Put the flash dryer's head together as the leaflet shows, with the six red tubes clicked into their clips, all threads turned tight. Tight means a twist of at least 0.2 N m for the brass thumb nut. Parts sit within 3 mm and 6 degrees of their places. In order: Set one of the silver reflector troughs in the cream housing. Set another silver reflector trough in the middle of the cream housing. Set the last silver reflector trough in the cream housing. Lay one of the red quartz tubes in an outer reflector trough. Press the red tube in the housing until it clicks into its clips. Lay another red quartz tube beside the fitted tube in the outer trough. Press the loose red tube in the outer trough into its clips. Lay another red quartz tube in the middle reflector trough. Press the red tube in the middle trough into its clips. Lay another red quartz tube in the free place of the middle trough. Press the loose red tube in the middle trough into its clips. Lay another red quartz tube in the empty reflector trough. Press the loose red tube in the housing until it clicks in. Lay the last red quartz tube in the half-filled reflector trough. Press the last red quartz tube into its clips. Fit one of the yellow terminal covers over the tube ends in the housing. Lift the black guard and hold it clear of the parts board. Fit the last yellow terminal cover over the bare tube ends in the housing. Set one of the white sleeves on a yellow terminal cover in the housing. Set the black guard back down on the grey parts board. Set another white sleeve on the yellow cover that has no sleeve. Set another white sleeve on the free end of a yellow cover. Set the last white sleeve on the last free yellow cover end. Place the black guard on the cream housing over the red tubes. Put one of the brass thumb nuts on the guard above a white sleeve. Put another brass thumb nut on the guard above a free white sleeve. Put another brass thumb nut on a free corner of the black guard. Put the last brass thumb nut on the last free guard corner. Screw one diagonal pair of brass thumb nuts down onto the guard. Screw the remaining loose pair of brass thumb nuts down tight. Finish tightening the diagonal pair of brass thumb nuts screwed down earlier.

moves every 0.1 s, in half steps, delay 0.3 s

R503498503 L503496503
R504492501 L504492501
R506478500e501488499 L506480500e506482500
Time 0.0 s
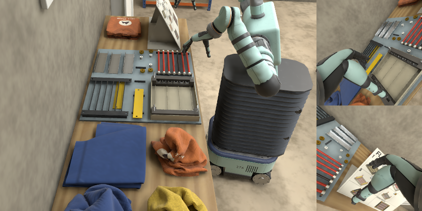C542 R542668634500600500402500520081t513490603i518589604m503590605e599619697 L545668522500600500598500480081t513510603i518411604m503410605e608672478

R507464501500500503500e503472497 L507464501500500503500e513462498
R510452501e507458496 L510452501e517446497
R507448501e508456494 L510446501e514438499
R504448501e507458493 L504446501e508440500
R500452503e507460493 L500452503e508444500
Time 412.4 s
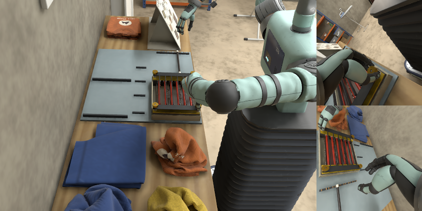C542 R538671577500600500423500436037t512514605i520564605m505564605e620619626 L549715494501600500462501407016t520474603i519444605m504446604e548634411

Lt493486495i500508498m501504498
L501496499t495494498i500504499m500502499
L500496500t500501500i499500500m499500500
L500496500499500501500i500499500m500499500
L501496499t499501500i500498500m500498500
L503496497500490500500t498502500i500498500m500497500
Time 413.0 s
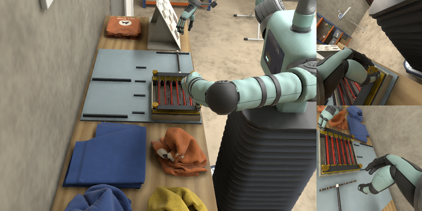C542 R538671577500600500423500436037t512514605i520564605m505564605e619619626 L549715494500600500462500408017t520474604i520444605m505446604e548635411

L501496499500474500500t498502500i500498500m500497500
L501498499500466500500t498502500i500499500
L501498499501464501500t499501500
L503496497500466500500t499501500e500436538
L508498497499462499500t497502500m501499500
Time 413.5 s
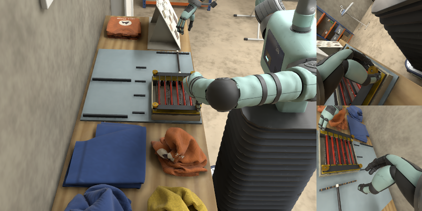C542 R538671577500600500423500436037t512514605i520564605m505564605e619619626 L549714494500600499471499404023t520478604i519441605m504443604e547631412

L510500498499442499500t496502501i500499500m501498501
L500498494501426501500t494500501i501502500m501500501
L493496493504446504500t496497501i501504500m500504501
L497498497502478504500t497495500m500501500
Lt499494500i500499500
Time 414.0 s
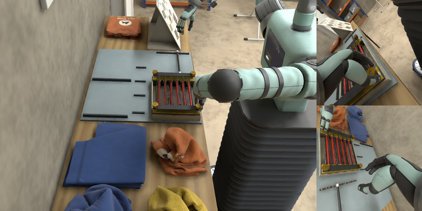C542 R538671577500600500423500436037t512514605i520564605m505564605e619618625 L550715494501600498510498401026t517480604i519441605m505441604e548630410

L499498499500500500500t500495500
Lt501493498i499504499m499506498
L498498496500504500500t502485495i499509498m499509497
L500500497500516500500t502478491i498512497m499513495
L501500499499530501500t502479492m499514495e490456523
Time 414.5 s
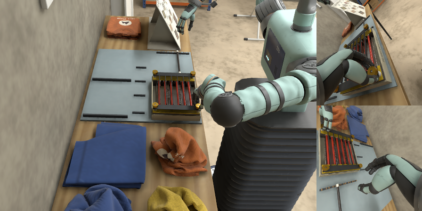C542 R538671577500600500423500436037t512514605i520564605m505564605e619618625 L549714494500600500533500406024t512477605i520442605m506440606e550640404

L501498499497538500500i499510497
L500498500499538499500i499511497m499506498
L503498500501536499500t499481493i499512497m500506498
L509500503501536499500
L502498504500536500500e511366682
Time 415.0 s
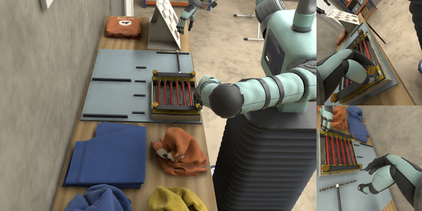C542 R538671577500600500423500436037t512514605i520564605m505564605e619619625 L549715494500600500514500401018t515474604i520444605m505445604e549632408

L494496500499536504500
L497496500497538503500t496479492i498509497
L500496500497538500500t494481492i498511496e515482572
L499498499499530499500t492481493m500504499
L499498499
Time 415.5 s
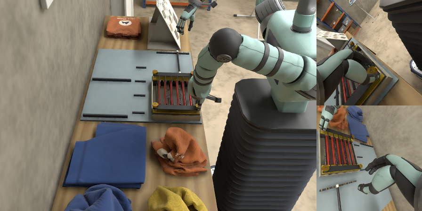C542 R538671577500600500423500436037t512514605i520564605m505564605e619619625 L549715494500600501481501402017t518475604i520444606m505446604e549606438

L500498500499504501500t490482493
hold
Lt491483494i499510497
L500496500t495492498i500505499m500502499e499502499
L499496501t501500500i500499500m500499500e497502489
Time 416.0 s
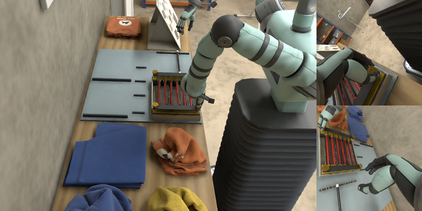C542 R538671577500600500423500436037t512514605i520564605m505564605e619619625 L549715494500600500462500408016t520473604i520444605m505446604e551604448

L499496501500500500500t500501500
Lt499501500i500498500m500498500
L500496500501478501500t498502500i500498500m500497500
L501498501501448501500t498503500i500497500m500496500
L507498498501432499500t497502499i500499500m500498500e475606316
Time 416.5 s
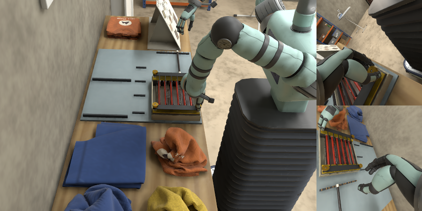C542 R538671577500600500423500436037t512514605i520564605m505564605e619619626 L549714494500600499462500408019t522475604i520443605m505445604e551604446

L507498493499428499500e490656308
L498498487499424501500t499498499
L496496493500422503500t498501500
L497496500502440504500t493498501i500503500m501498501
L500498503502472504500t494498501i500501500
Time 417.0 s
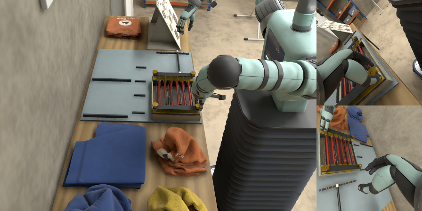C542 R538671577500600500423500436037t512514605i520564605m505564605e619619626 L550714494501600499507499400026t519479604i520441605m505441604e548624415

L501500501
L500500500500502500500t499496500
Lt500496500m500497501
Lt500496500
L503500500500512500500t500496499i500503499m500500501
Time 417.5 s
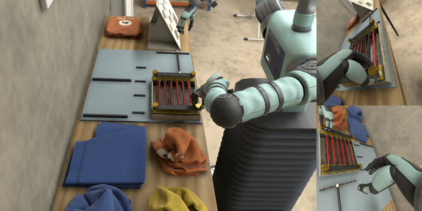C542 R538671577500600500423500436037t512514605i520564605m505564605e619619626 L549714493500600500547500412023t513478604i520441605m505443604e550642405

L500500500500528500500t501489496i499507498m500504499
L500500500500536500500t501482494i499510498m500507498
L501500501500540500500t501481493i499510498m499507498
L501498501500540500500t501481493i499511497
L503498503500540500500e488428551
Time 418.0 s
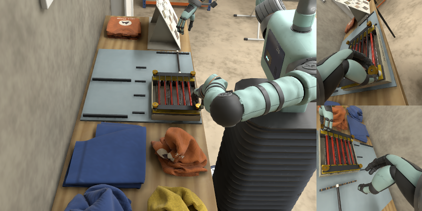C542 R538671577500600500423500436037t512514605i520564605m505564605e619619625 L549714493500600500538500408019t513475604i520442605m506444604e550639405

L506498503500540500500t498481493i499512497
L506498503500540500500
L504498504500540500500
L502498504499540501500
L501496501499532501500t494481493
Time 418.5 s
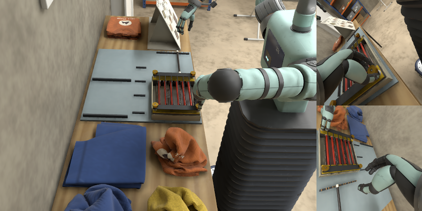C542 R538671577500600500423500436037t512514605i520564605m505564605e619619626 L549715493500600500499500400016t517474604i520443605m504447604e547617421

Lt491481493m502501500
L504498498
L504498498t489480492i499510497
L503498500499502501500
Lt490481492i499509497m500505498
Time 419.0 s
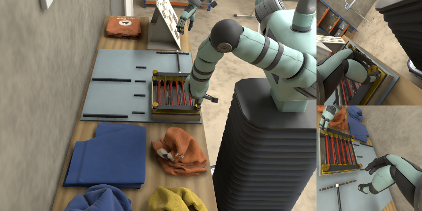C542 R538671577500600500423500436037t512514605i520564605m505564605e620619626 L549714494500600500476500403015t520474604i520444605m504449603e550605442

hold
Lt495490497i499504499m500503499
L500496500t501500500i500499500m501500500
Lt501501500m500499500
L501496499500500500500t500501500i500498500m500498500
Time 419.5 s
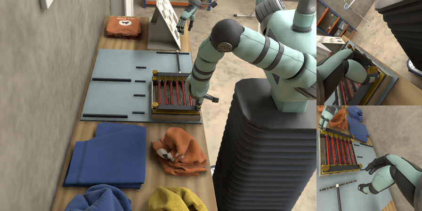C542 R538671577500600500423500436037t512514605i520564605m505564605e619619626 L549714494500600500475500403017t517474604i520445605m505446604e550605443

L501496499501488501500t499501500i500498500m500497500
L504500501501468501500t498502500i500497500m500497500
L508500500501456499500t498502499e478624321
L505498491500452497500i500499500
L497496489499438501500
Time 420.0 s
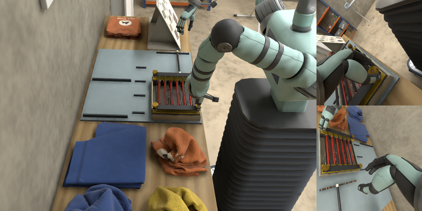C542 R538671577500600500423500436037t512514605i520564605m505564605e619619626 L549714494500600500478500402022t519478604i520442605m505444604e550605440

L498498496497418503500t495501500m500499500
L497496500502430504500t495498501i500505500m500499501
L499498501i499500500
L500500500501494501500t499497500m500498501
Lt500496500
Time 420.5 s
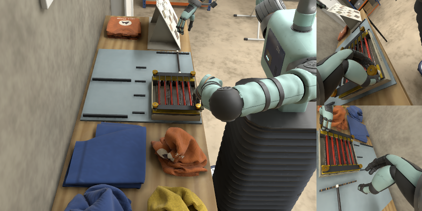C542 R538671576500600500423500436037t512514605i520564605m505564605e619618625 L550715493501600498533498406027t517480604i520440605m505441604e550639405

L501502499500502500500t500496500i500499500
hold
L504500501499514501500t500499500i500501500m500500501
L503500503499528501500t500492497i500505499m500503499
L501500501500536500500t501485494i499508498m500506498
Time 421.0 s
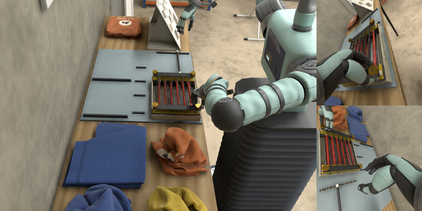C542 R538671577500600500423500436037t512514605i520564605m505564605e619618625 L549714493500600500547500412022t513476604i520440605m506443604e551644403

L501500501499540499500t502480493i499509498m500507498
L503498503499542499500
L503496503500540500500i499510497m500506498
L506498503501538499500t499482493
L506498503499536499500e488430566
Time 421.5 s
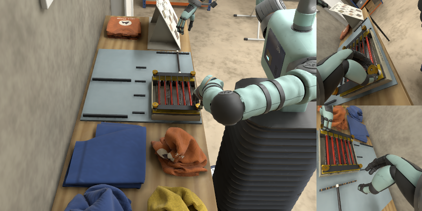C542 R538671577500600500423500436037t512514605i520564605m505564605e619618625 L549715493500600499524500403017t514474604i519442605m505446604e550637405

L504498501499534501500t496481493i500510498m500504499e493466540
L506498503500536503500
L507496501501536501500
L507498501501524499500t493481493m500502499
hold
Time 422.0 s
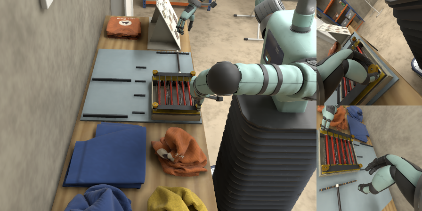C542 R538671577500600500423500436037t512514605i520564605m505564605e620620626 L548715493500600499491499400016t518473604i519442605m505448603e547622416

hold
Lt496484494i499510497
Lt496492498i500504499m500501500
Lt500500499i500499500m500499500
Lt500501500i500498500
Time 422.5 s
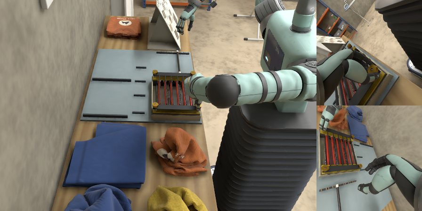C542 R538671577500600500423500436037t512514605i520564605m505564605e620619626 L549715494500600500475500403016t518473604i520441605m504448604e548630412

Lt500501500i500498500m500498500
Lt499501500i500497500m500497500
Lt499503500i500496500m500495500
Lt496507500m501491501
Lt494508500i500499500m501492502
Lt495505500i500501500m501495501
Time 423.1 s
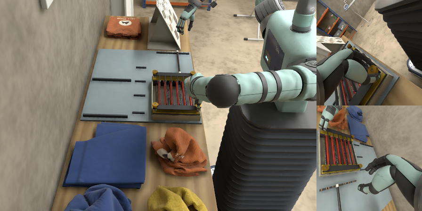C542 R538671577500600500423500436037t512514605i520564605m505564605e620619626 L549715494500600500474500403021t519477604i520439605m504446603e547630412

Lm501499501
Lt499500500
hold
hold
R505502494500488500500t500504500i500497500m500497500 L497464497
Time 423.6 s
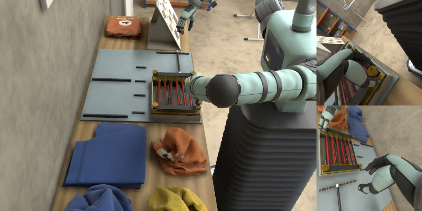C542 R538671577500600500423500436037t512514605i520564605m505564605e619619626 L549715494500600500474500403034t513484604i520437605m505438605e547630412

R505506491500478500500t501506499m500498500 L493436499
R504504493500484500500t500503500i500498500 L497454500e508506477
Rt500504500i500498500m500499500 L501484499e507556466
R503498497500498500500t501510498i500494499m500495499 Le510582463
R503496497t500501500i500499500m500499500 L500498497e513592471
Rt500497500i500501500 Le516592477
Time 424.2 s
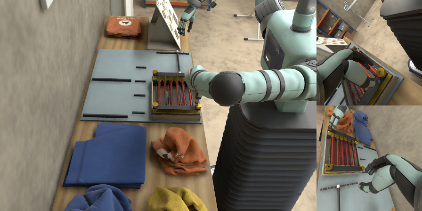C542 R538672576500600500430500429031t513519604i520561605m505562605e618618625 L548706494500600500474499403034t513484604i520437605m506438605e549628409

Le521594484
R503498497500496500500 L500496500500496500500m500501500e522586491
R507506493500482500500 L490490499500486500500t500494499i500503500m500503499e517554494
R508514488501468501500 L483488498501476501500t499500500i499500500m500501500
R507514487501462501500 L483492498501468501500t500493499i500503499m500504499
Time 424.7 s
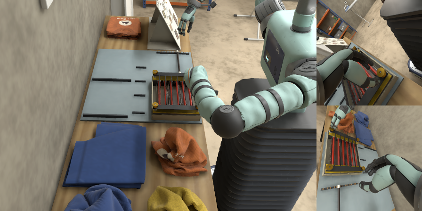C542 R538672576500600500431500428028t513520604i520560605m505560605e618618625 L548706494500600500474500403033t513484604i520437605m506438605e553651402

R507514487500462500500 L483494498500464500500t500501500i500501500m500499500
R508514486500462500500e467488497 L480496498500464500500m500499500
R509516487500462500500 L477498498500464500500t500503501
R509518487500462500500 L476500499500462500500
R507514487500464500500 L473500500501462501500
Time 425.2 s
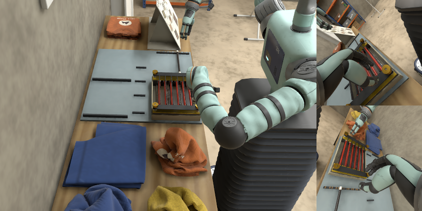C542 R539676574500600500453500412029t513519604i520560605m505561605e613614624 L543705494500600500498500400026t513479604i520440605m506441605e555657400

R507514487500464500500 L473500500501464501500
R509514487500462500500 L474500498500464500500
R509514487500462500500 L474500498499462501500
R508514486500462500500 L474498498500462503500
R508516486500462500500 L473498500501464501500
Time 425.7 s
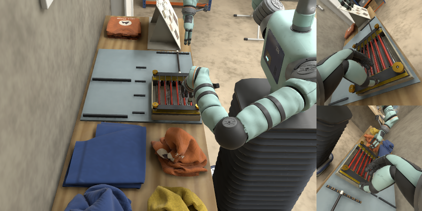C542 R541681570500600500487500401029t513519604i520560605m505561605e604612622 L536705494500600500532500405030t513482605i520440605m506439605e555657400

R508516488500464500500 L473500500500464500500
R508514488500464500500e455496480 L474500498500464500500
R507514487501462501500 L474498498500464500500
R508514486501462501500 L473498497500462500500
R509514487500464500500 L474500498500462503500
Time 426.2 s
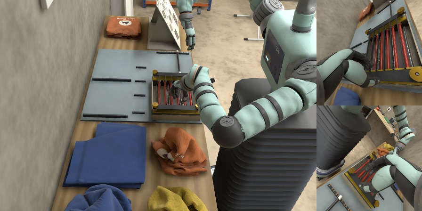C542 R543686567500600499522499403029t513519604i520560605m505561605e593612619 L528706494500600500563500422030t513482605i520440605m506439605e554659403

R508514488500464500500 L473500500500464503500
R507516487500462500500 L473500500500464500500
R508516486500462500500 L474498498500464500500
R509514487503464500500 L474498498499464501500
R508514488501464501500 L474500498499464501500
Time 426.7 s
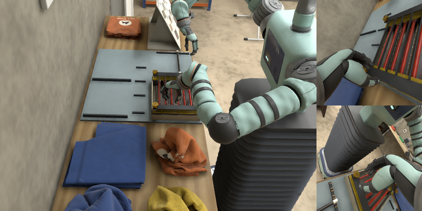C542 R544691564500600499555499417029t513519604i520560605m505561605e583612614 L520706494500600500586500449030t513482605i520440605m506439605e553661408

R507514487500462500500 L474500498501464501500
R508514486500462500500 L475498501501464501500
R508514486500464500500 L473498500500462500500
R509516487500464500500e466498469 L474498498499464501500
R509516487500462500500e465498464 L477498498499466501500
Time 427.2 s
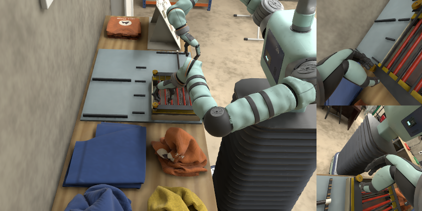C542 R546696561500600500581500442029t513519604i520560605m505561605e574613608 L512707494500600500598500481030t513482605i520440605m506439605e550661416

R507514487501462501500e468502467 L482498499501472501500
R507514487501464501500 L487500499501482501500
R508514486500464500500 L494498497499492501500
R509514487500462500500
R509514487500462500500 L504496498500500500500
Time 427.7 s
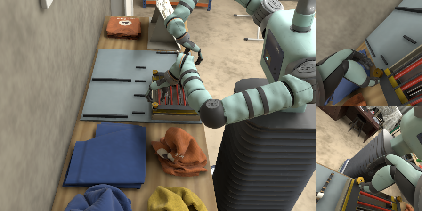C542 R547701558500600500596500474029t513519604i520560605m505561605e565613600 L505707494500600500599500513030t513482605i520440605m506439605e548661424

R507512487500466500500
R507510490500472500500
R504506493501480501500
R504502496
hold
